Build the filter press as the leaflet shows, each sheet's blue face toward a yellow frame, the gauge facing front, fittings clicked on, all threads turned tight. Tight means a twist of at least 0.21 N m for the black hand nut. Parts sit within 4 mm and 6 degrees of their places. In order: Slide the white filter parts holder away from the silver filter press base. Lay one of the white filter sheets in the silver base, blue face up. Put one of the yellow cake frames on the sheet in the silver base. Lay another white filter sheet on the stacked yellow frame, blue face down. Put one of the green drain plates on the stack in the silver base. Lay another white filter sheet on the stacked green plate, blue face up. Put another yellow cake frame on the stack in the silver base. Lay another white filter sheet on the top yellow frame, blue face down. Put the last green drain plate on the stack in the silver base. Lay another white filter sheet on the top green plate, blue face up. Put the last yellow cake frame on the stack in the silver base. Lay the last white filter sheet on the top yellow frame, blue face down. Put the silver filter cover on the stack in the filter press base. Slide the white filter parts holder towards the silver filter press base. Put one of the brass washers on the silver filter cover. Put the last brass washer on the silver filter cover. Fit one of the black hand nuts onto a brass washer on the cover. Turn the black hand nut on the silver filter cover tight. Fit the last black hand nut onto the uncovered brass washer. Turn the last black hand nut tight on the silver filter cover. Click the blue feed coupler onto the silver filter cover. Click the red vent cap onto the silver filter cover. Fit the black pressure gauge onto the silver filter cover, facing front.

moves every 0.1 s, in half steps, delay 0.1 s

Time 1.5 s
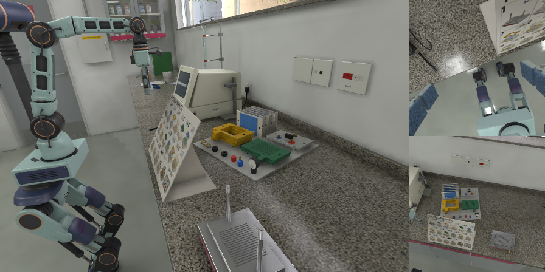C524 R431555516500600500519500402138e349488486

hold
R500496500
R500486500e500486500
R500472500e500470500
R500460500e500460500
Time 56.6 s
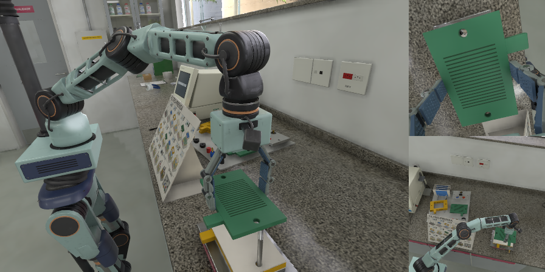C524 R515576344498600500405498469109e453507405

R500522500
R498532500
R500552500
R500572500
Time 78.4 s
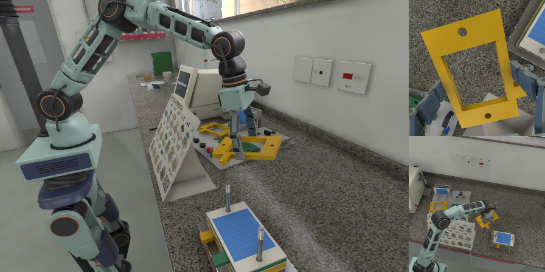C524 R525572389517599498447508416109e440479433

R437484394507540507500
R430492395506544511500
R428500397506546511500
R428512397504548513500
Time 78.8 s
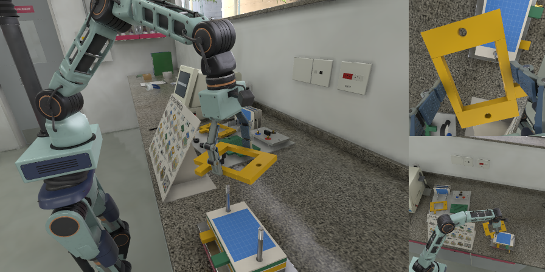C524 R510569366511599500422508438109e440480423

R431520403504544515500
R443524419502536512500
R456522439499528510500
R474512468497516506500
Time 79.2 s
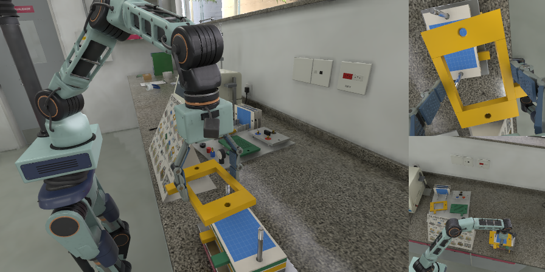C524 R498573348502600501407503462109e443485415

hold
hold
R502498500
hold
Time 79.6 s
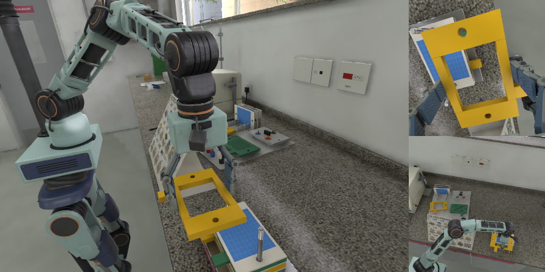C524 R494575344500600499405500469109e443487413

R504500501
R530502502502500500500
R561502501502500502500
R579504499
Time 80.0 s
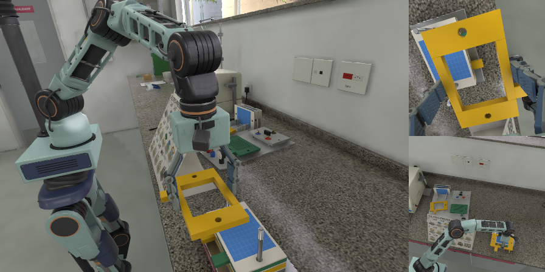C524 R497575344500600500405500469109e445489412

R577506499
R561506501
R538510500500500500500
R518514501
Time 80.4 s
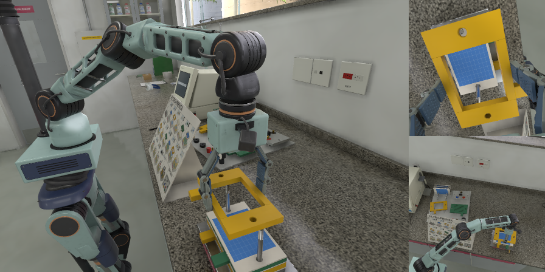C524 R514576344498600500405498469109e452506403

R506522501
R500536500
R498552500
R500572498500500500500e513520510
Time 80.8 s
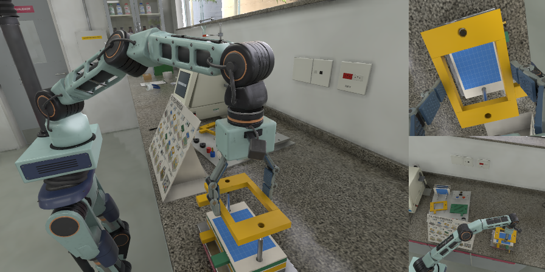C524 R515583344498600500405498468109e453508403

R500578500e517526511
R498568500
R500544500
R498520500
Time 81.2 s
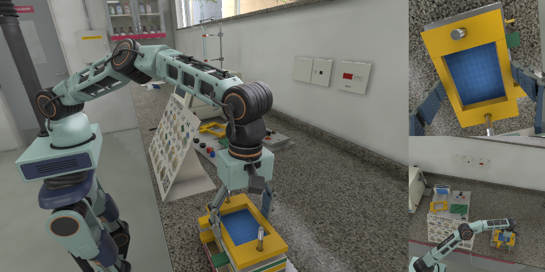C524 R515598344498600500405498468109e456513405

hold
hold
R500502500498500502512
hold
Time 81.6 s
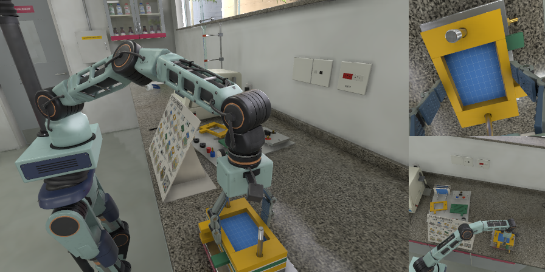C524 R515600344499600500405499468109e455513405

R500502500500500500500
R500500500
R500482500
R500450500
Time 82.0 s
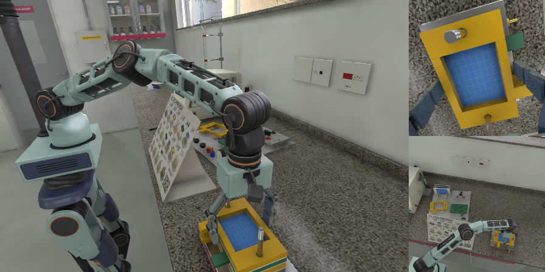C524 R515600344498600500405499468121e455512405

R502418502
R499398504
R504408531502502498500
R511430574505504495500
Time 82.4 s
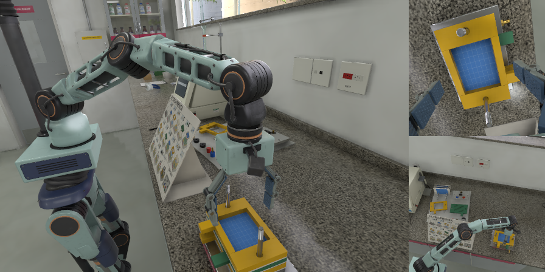C524 R515581345499600500405499469121e452504406

R518456610507504495500
R521476620507502497500
R521488618505500497500e493460578
R519492618505498497500e491466575
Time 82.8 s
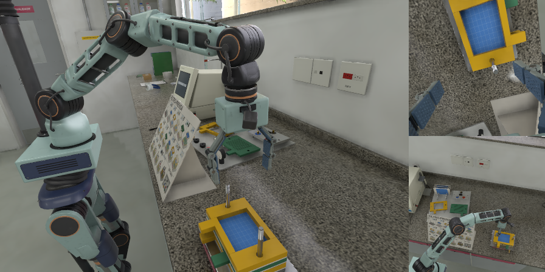C524 R519573365503600504404504471121e450493419

R519494622505498497500
R519496622505498497500
R519498622504498499460
R517498618504496499460
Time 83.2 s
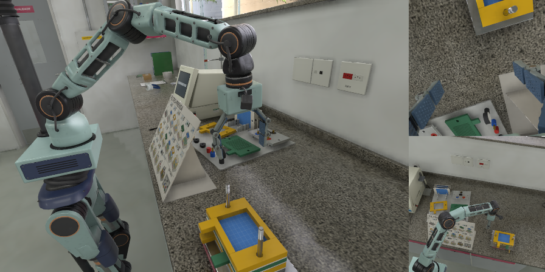C524 R523572392506600507405508470121e447486435

R519500620505496497460
R517500622503498494460
R516500624503498494460
R517502622503496494460
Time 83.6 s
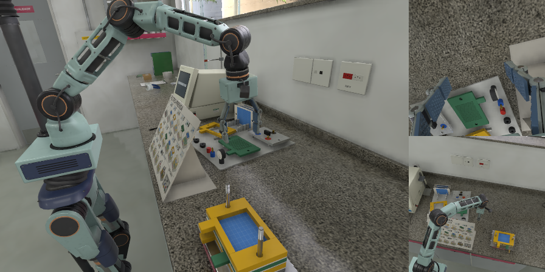C524 R527572421509599510406512468084e442481450

R517502622503496494460e486498555
R515502619503496494460
R515504621503496494473
R517506620503496492500
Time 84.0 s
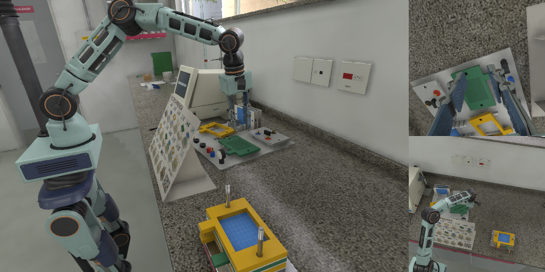C524 R531572448513598512408516466026e439481461

R517506620503496492500
R514506623503496492500
R515506621501498492500
R513506617501498490500
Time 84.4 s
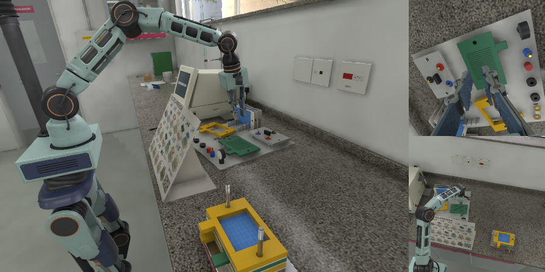C524 R534573472517598514409521464021e437483468

R513506621503496490500
R513506621503496490500e493526549
R514506623504496488500
R513508621504496488500
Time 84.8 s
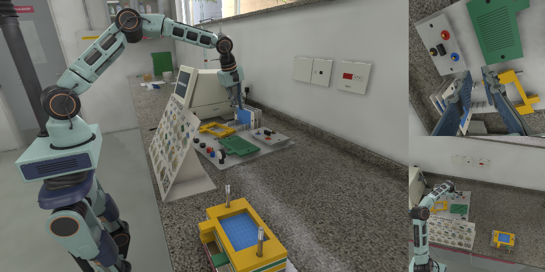C524 R537575502524596516412529462021e435489481

R513510617504496488500
R517514620504496486500
R520522616504498484500
R524532615505498480500
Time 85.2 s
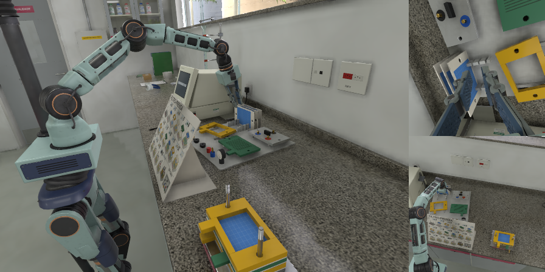C524 R540577525531593518416536460021e435496488

R528538597507498481500
R526538572506498485500
R518526541506498489500
R510512516
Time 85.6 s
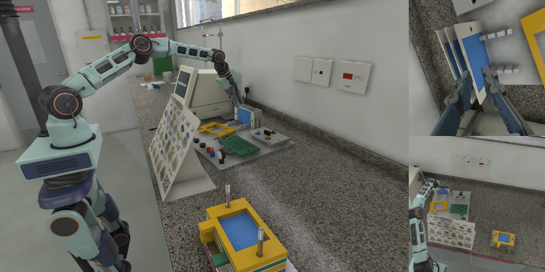C524 R545584547542588522421547460021e436509496

hold
hold
hold
R512514502500500498500
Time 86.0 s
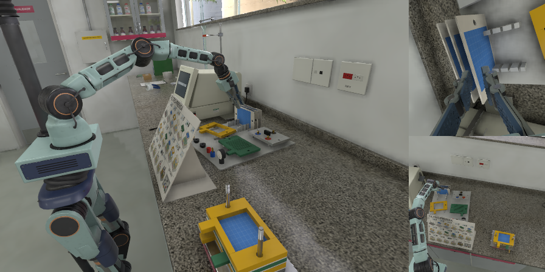C524 R546586549544587523423550460021e436510497

R523530505501500496500
R525538506
R519530507
R507516505
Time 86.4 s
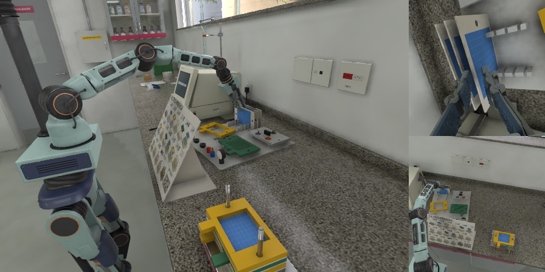C524 R550592550545586523424551460020e440518496

R502506500
hold
hold
hold
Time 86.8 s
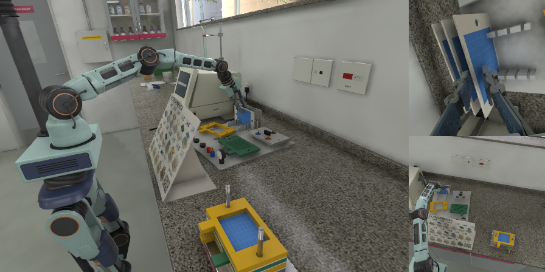C524 R551593550545586524424551460021e441519496

R500500500500500500488
hold
hold
hold
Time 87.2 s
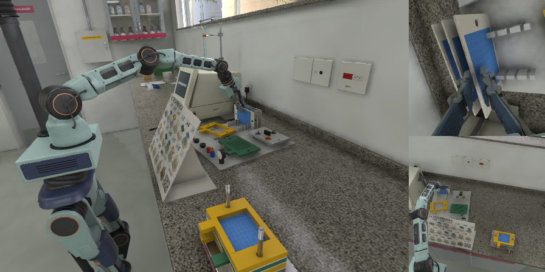C524 R550593550545586523424551460012e441519496

hold
hold
hold
hold
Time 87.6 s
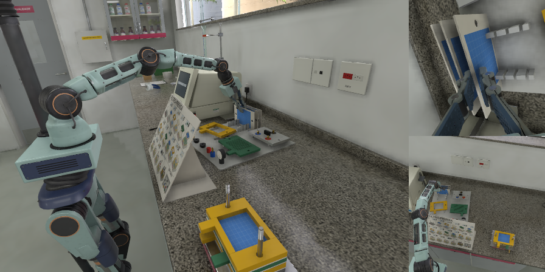C524 R550593550545587523423550460011e441520496

hold
R504500503
R506500503
hold
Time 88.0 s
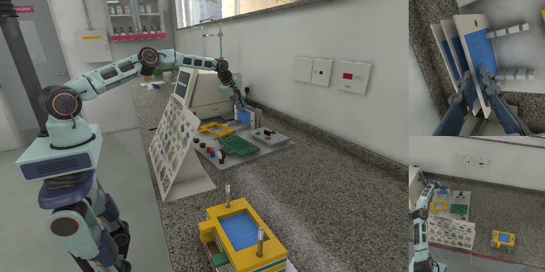C524 R550593550544587523423550460011e441520496

hold
hold
hold
hold
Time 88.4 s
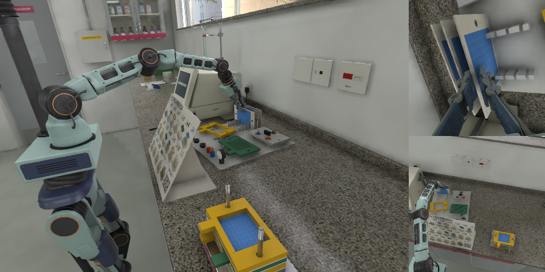C524 R550593550544587523423550460011e442520496

hold
R510498503
R511494506
R511482506
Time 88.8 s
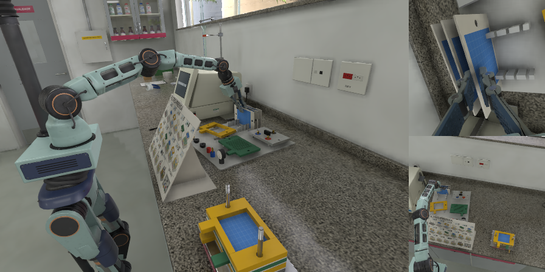C524 R551593550544587523423549460011e442521496

R510468503
R506464503
R505468505503500494490
R505480505
